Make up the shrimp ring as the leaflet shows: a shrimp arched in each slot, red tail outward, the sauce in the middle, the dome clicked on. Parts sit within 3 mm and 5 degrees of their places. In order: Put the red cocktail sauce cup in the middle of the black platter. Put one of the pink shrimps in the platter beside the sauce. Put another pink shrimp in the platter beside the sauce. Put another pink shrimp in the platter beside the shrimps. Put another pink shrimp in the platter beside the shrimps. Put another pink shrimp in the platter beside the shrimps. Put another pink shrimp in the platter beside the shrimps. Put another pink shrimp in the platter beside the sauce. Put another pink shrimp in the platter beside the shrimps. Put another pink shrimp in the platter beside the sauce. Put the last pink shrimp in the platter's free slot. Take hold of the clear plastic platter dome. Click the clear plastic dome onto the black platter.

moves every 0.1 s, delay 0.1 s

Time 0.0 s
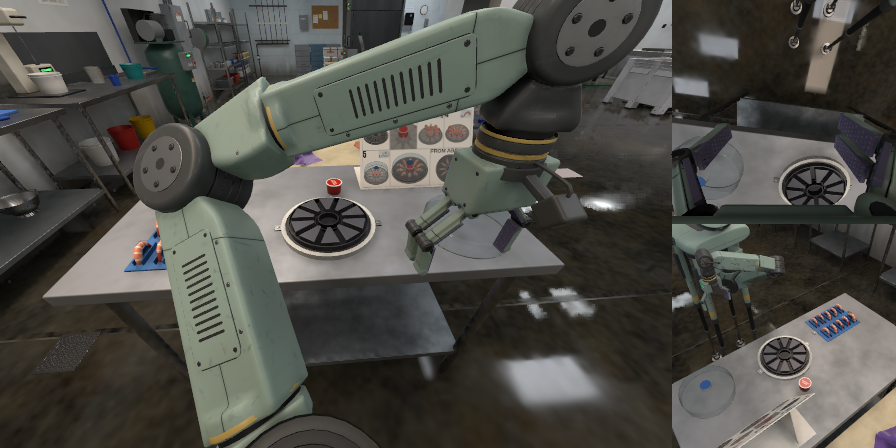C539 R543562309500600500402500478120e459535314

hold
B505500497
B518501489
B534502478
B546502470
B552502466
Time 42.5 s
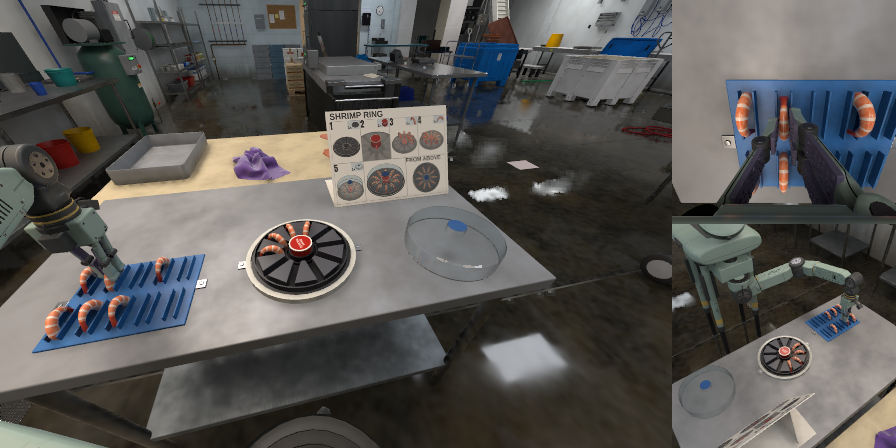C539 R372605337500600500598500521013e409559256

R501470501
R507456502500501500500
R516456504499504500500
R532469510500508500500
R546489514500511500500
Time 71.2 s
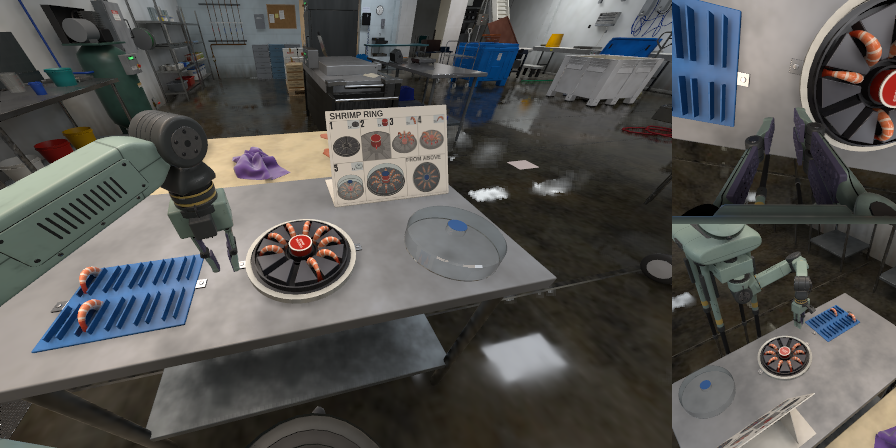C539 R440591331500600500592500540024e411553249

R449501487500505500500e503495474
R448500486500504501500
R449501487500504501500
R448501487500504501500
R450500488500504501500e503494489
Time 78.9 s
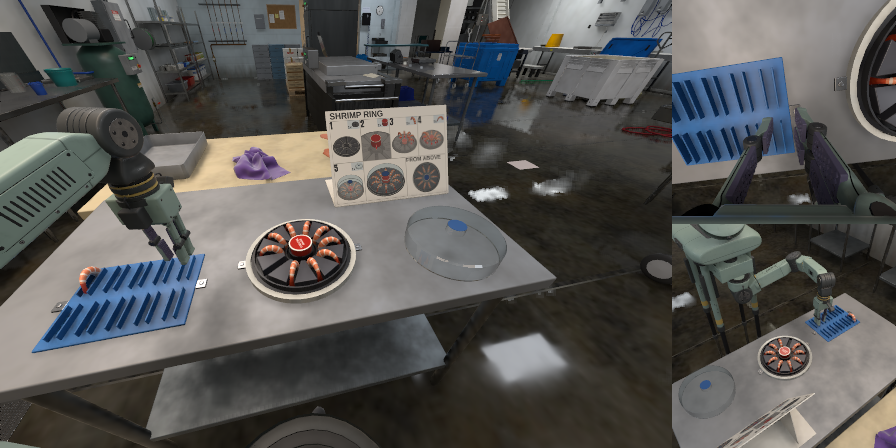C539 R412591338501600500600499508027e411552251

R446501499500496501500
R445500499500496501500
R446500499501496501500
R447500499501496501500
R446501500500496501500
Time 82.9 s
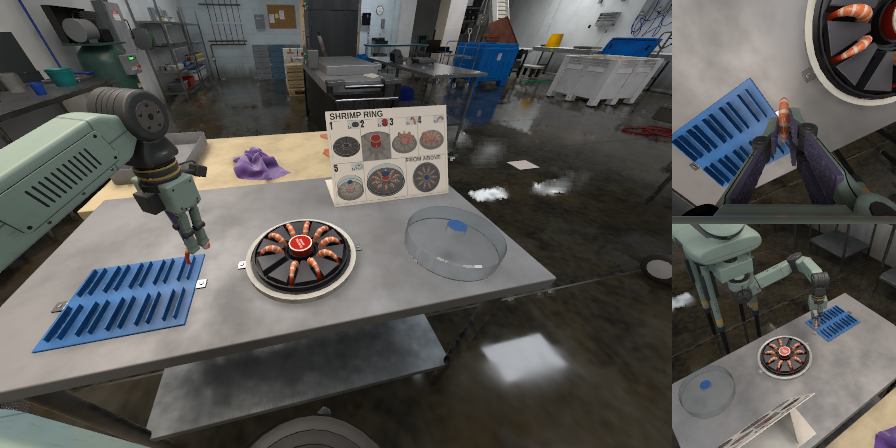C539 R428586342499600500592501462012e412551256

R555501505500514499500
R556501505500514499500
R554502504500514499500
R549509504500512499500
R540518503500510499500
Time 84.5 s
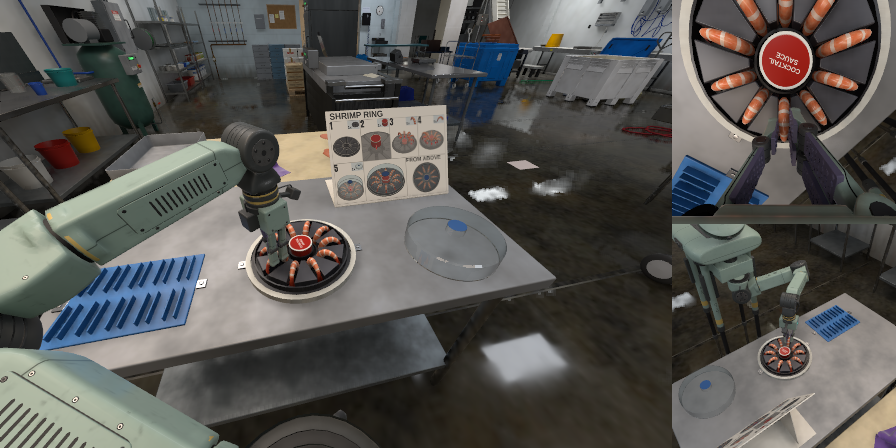C539 R465600345500600500575500434012e414554272

R500509500
R500504499
hold
R500500500
hold
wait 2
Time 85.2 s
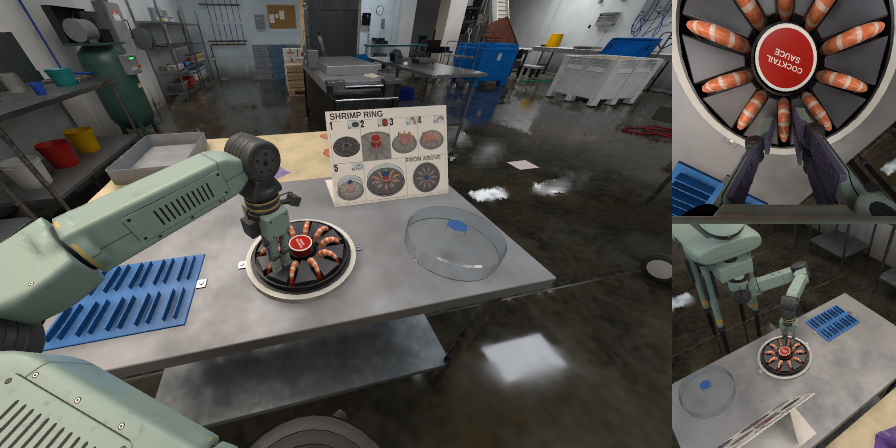C539 R465603345500600500575500434024e414556272

hold
R500485500500500500503
R502471500500500500508
R512464502
R525465505500500500507
R540478509
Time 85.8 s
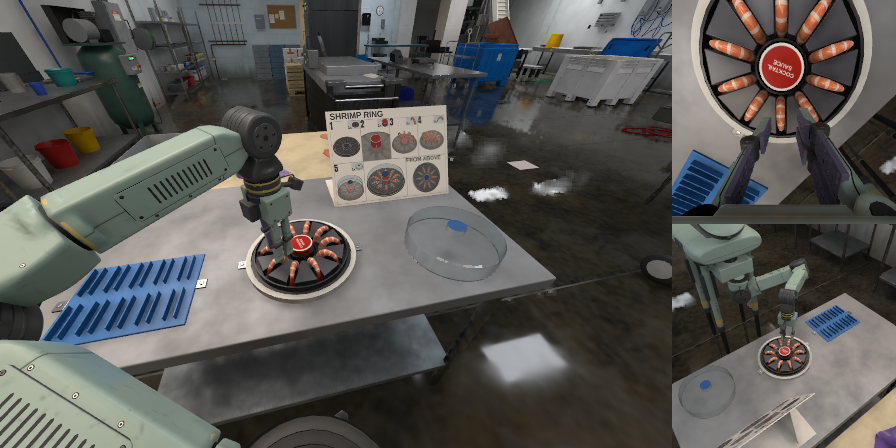C539 R468591346500600501575500434033e416551273

R550492511500500500505
R553500511
R553500511500500500505
R553500511e527499540
R554500511500500499504e529507543
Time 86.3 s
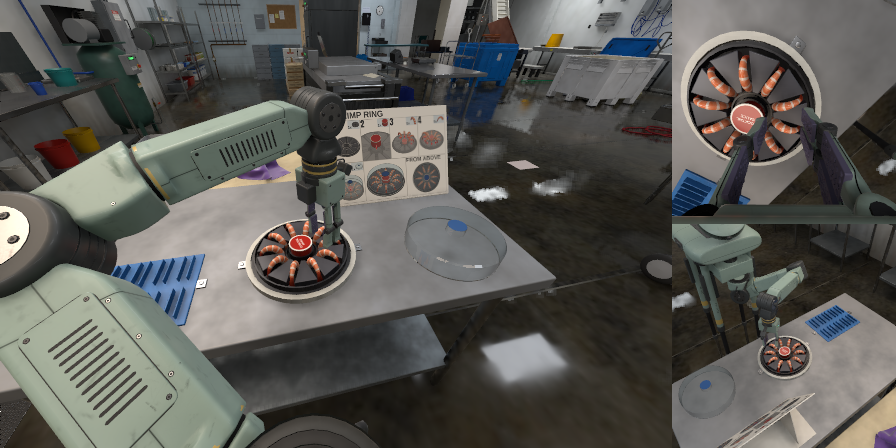C539 R495587352499600500575501434044e428543290

R553501511e531504538
R553500511500500500505
R554499511
R553500511501500499505
R552499511e540505529
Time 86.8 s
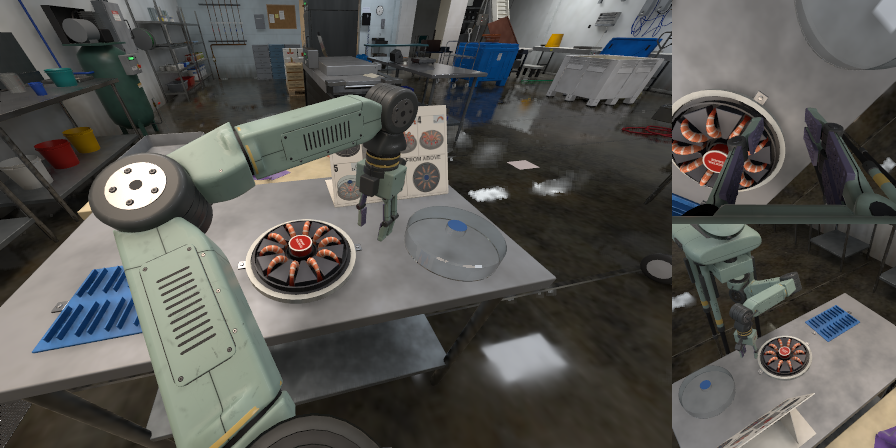C539 R524587358499600499575500434053e446542310

R554499511501500499504e544512531
R553500511e545509526
R553501511501500500504
R554500511
R553500511501500500504
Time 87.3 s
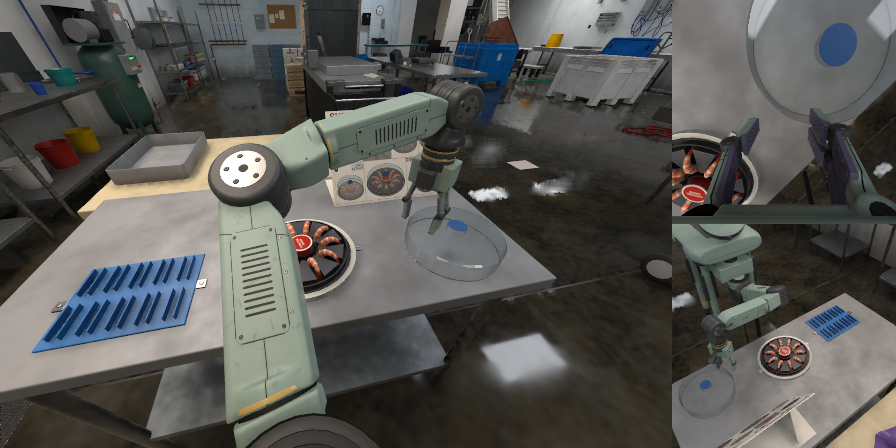C539 R553587364499600500575500434063e471545324

R552500512
R547501511
R534507507
R519512504501501499500
R508509503
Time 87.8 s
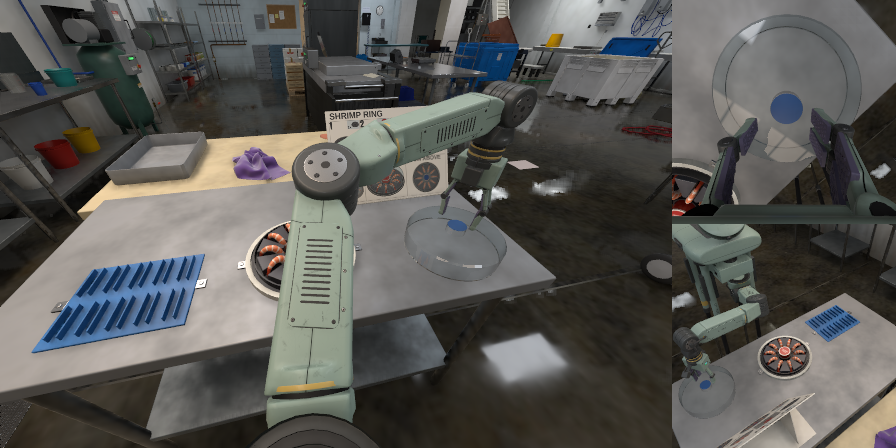C539 R576589368499600500575501434067e496546329

hold
hold
hold
R500506501500500500497
R500512502500500500493
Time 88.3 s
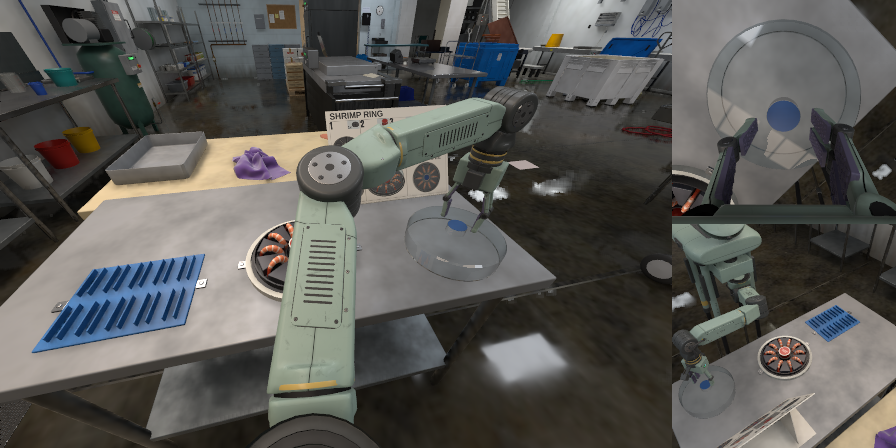C539 R577591369500600500575500433067e498547330

R500516502
R500515502500500500496
R501510501
R501505500500500500476
R500502500
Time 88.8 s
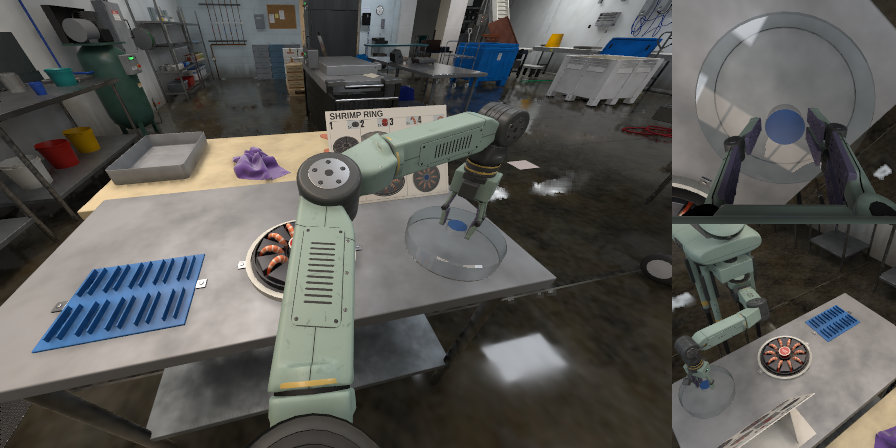C539 R577598370500600500575500433057e497550331

R500502500
hold
hold
R500487500
R499471500
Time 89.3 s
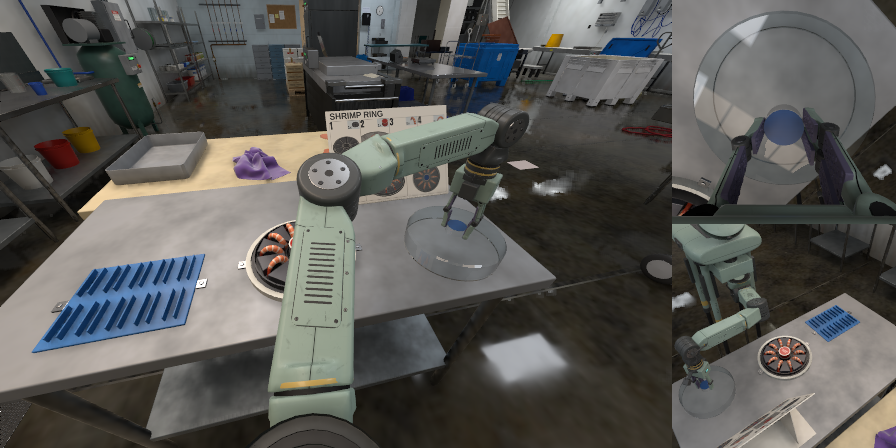C539 R577598370500600500575500433046e497551331

R499455499
R495450499
R479460498
R462475496
R450489495
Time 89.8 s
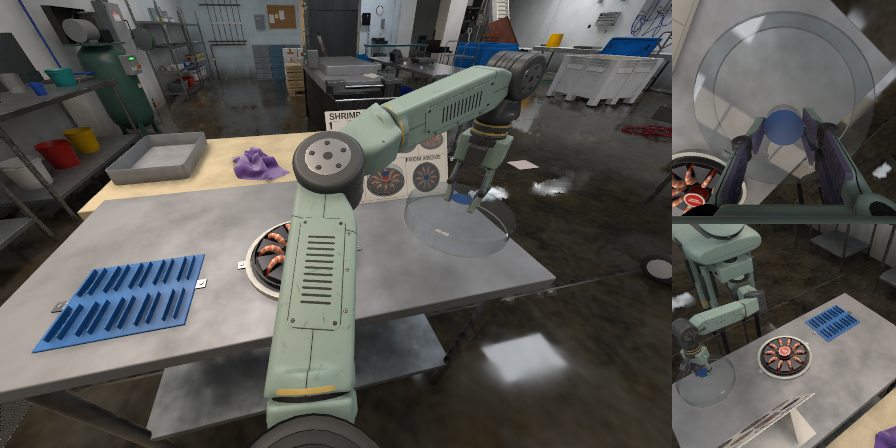C539 R571576369500600501575501433046e498542327

R446497495
R445502495
R444502494
R445502494
R443502494
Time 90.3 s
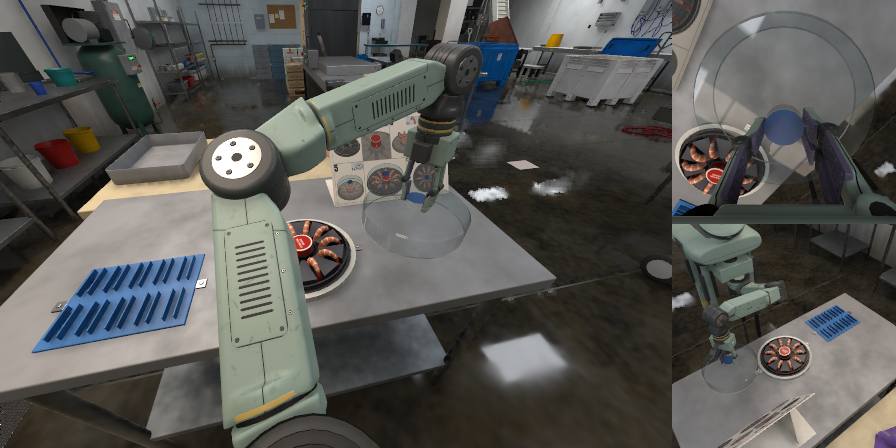C539 R543575366500600501575501433046e471539322

R444502494
R444502495
R446502495
R445502494
R446501494e465511477
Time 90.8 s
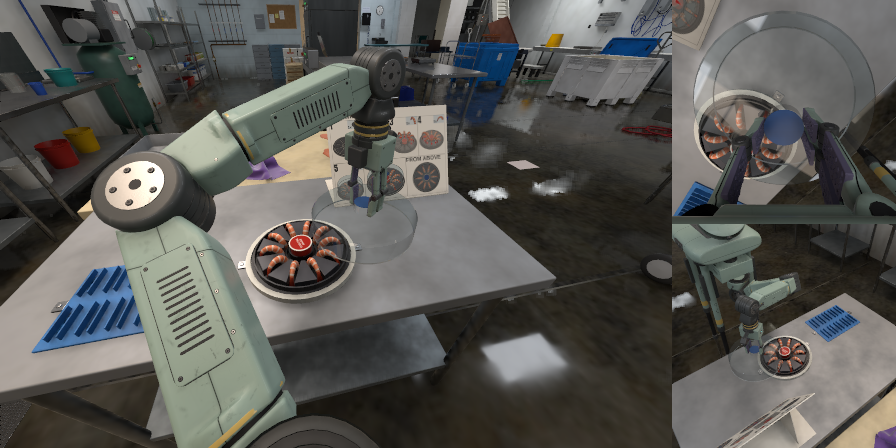C539 R513576363500600501575500433046e447542310

R445502495
R444502495
R446503495
R456513495e477508475
R467524496e482503476
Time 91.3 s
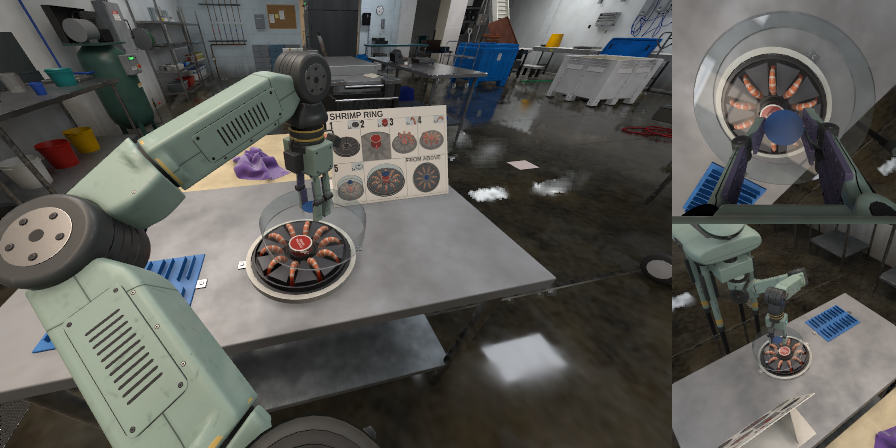C539 R484577360500600501575500433046e430548297

R482528498e488503484
R494523500
R500514501
hold
hold
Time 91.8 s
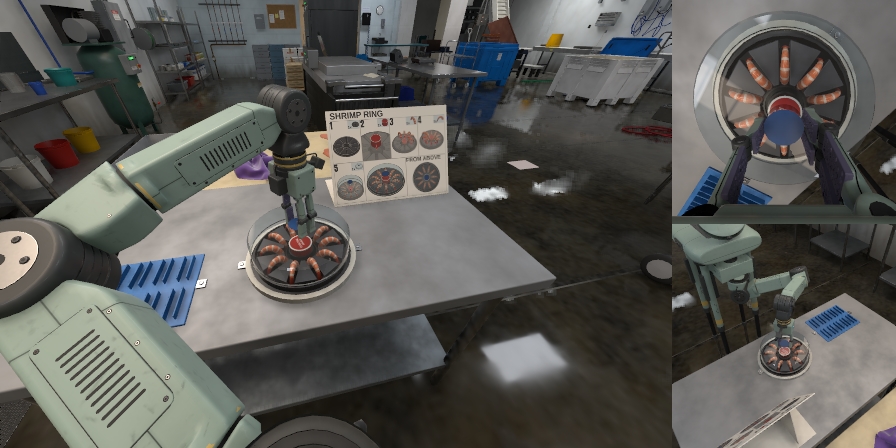C539 R477588359500600500575500433046e424550290

hold
R500505500
R499510499
R499512499
R500511500
R500509500
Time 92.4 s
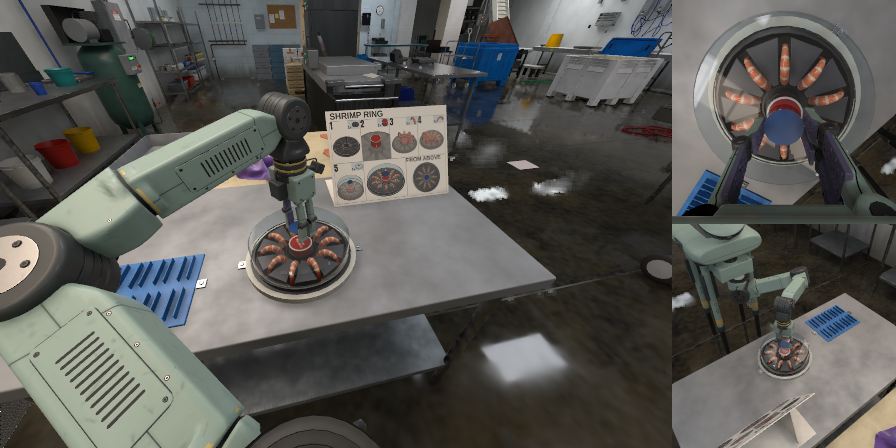C539 R477592359500600500575500433046e423552290

R500507500
R500504500
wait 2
R500504500
R500508500
R500511500
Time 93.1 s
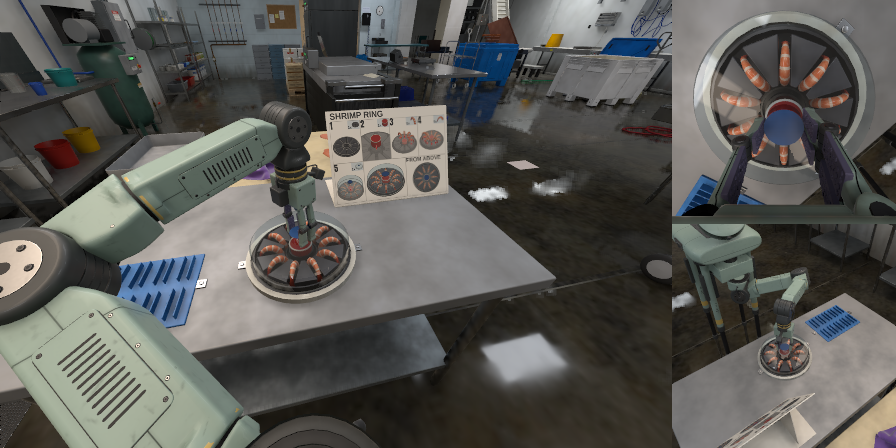C539 R477595359500600500575500433046e423553290

R500514500
R500514500
R500513500
R500508500
R500503500
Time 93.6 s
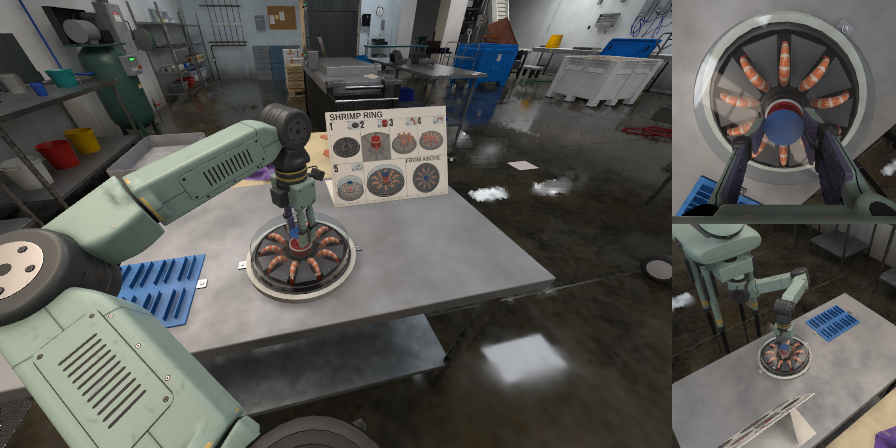C539 R477595359500600501575501433046e422554290

R500499500
R500496500
R500495500
hold
hold
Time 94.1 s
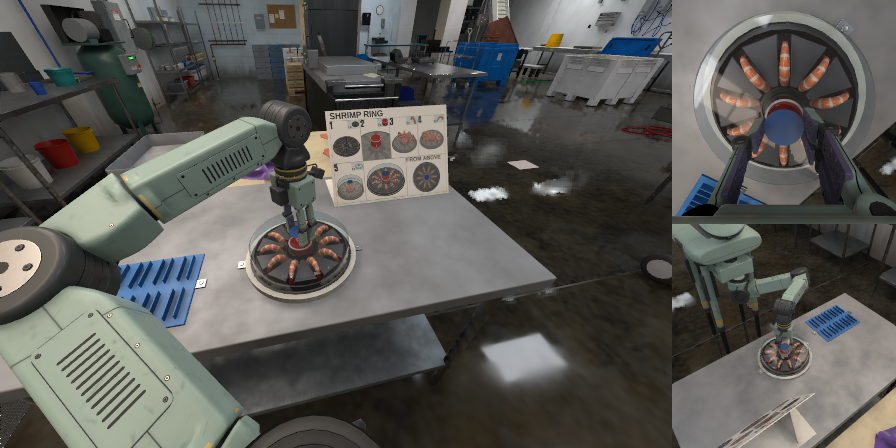C539 R477594359500600500575500433046e423553290

hold
R500501500
R500503500500500500520
hold
R500501500
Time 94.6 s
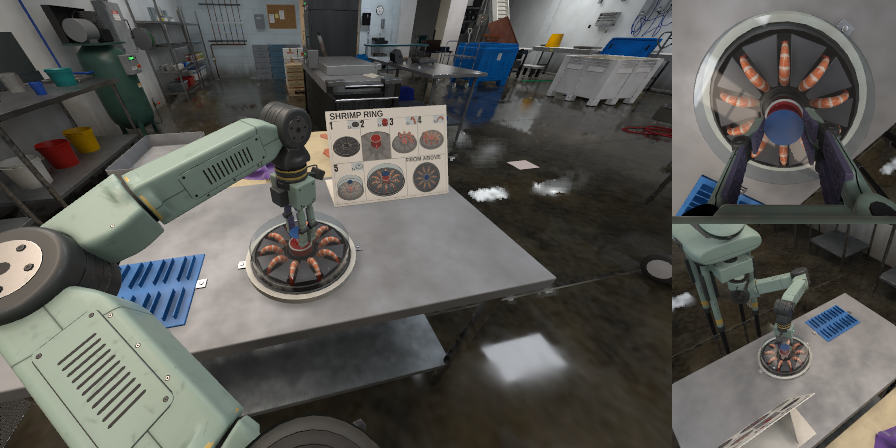C539 R477595359500600500575500433048e423553290

R500501500
R500498500500500500512
R500484500
R500469500500500500507
R500456500
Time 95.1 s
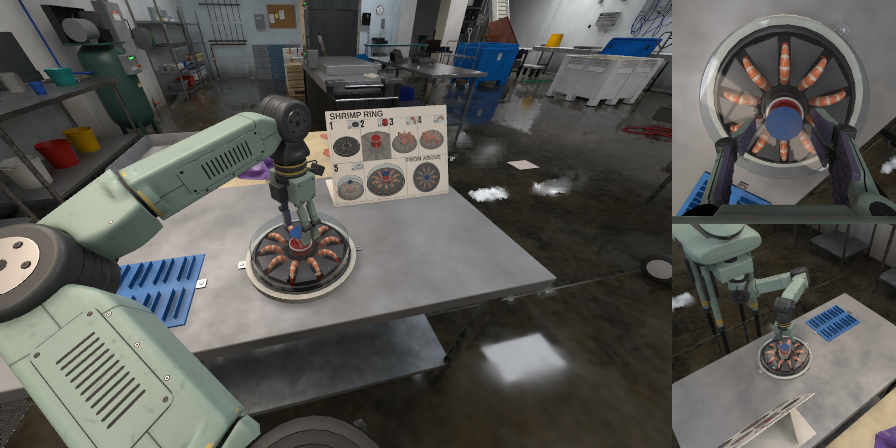C539 R477590359500600500575500433071e423552290

R500452500500500500507
R500459500
R500471500
R500485500
hold
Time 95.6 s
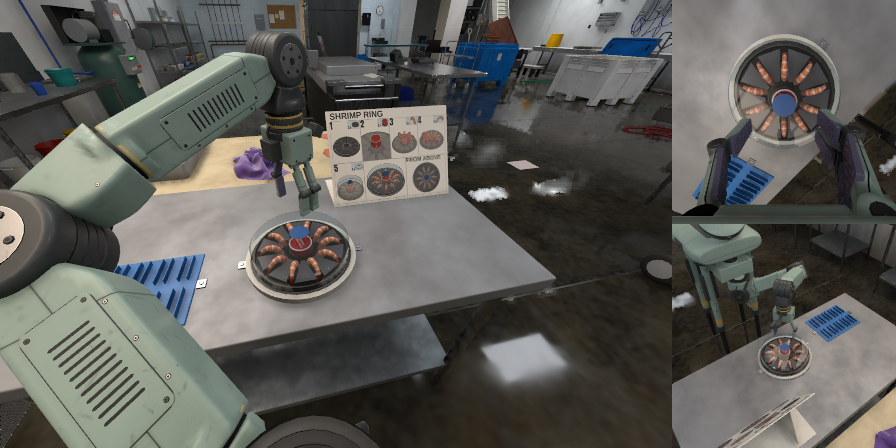C539 R477570359500600500575500433080e428542290

hold
hold
hold
hold
hold
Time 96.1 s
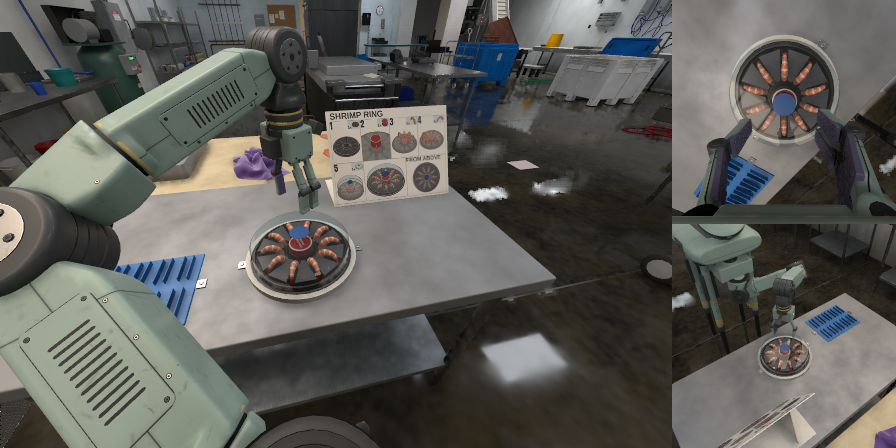C539 R477570359500600500575500433080e429541290

hold
hold
hold
hold
hold
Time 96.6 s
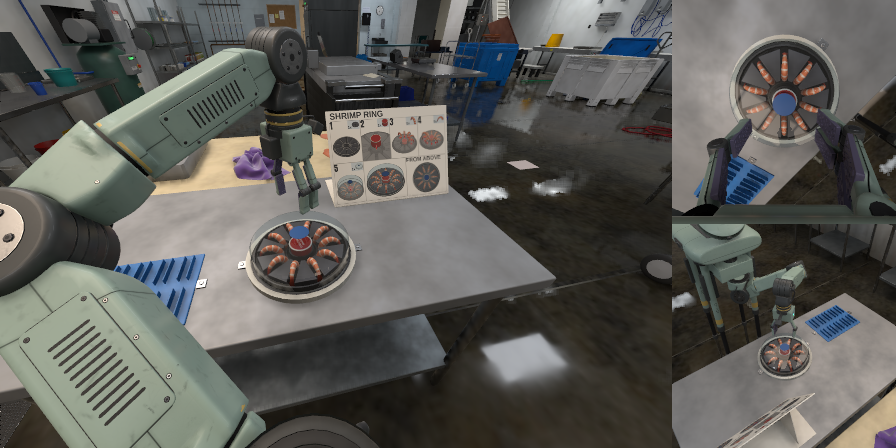C539 R477570359500600500575500433080e429541290

done
